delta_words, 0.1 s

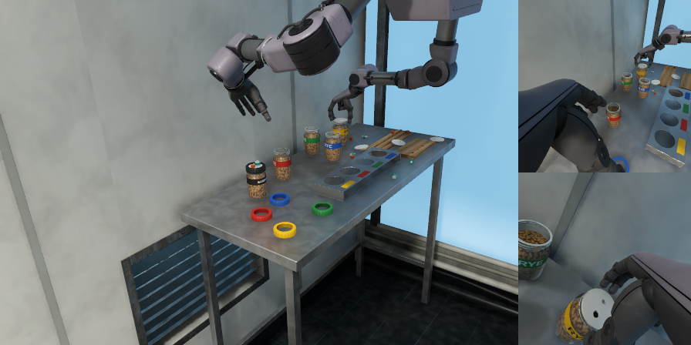R 307 569 1848, -1 100 2, -75 -2 66, 65, tips 15 7 124, 24 87 125, 5 87 126, -12 42 61, -28 39 54. L -9 366 1301, 49 87 7, 15 0 -99, 96, tips 15 12 123, 26 -105 124, 5 -106 125, -16 -106 122, -40 -102 103. Base. Camera 687, -3 39 92, 100 7 0

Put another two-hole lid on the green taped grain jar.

R up 2 tipaway 0 open 2t500498500i500502500m500502500r500499505l500499504 L right 0t500500500 B500500500
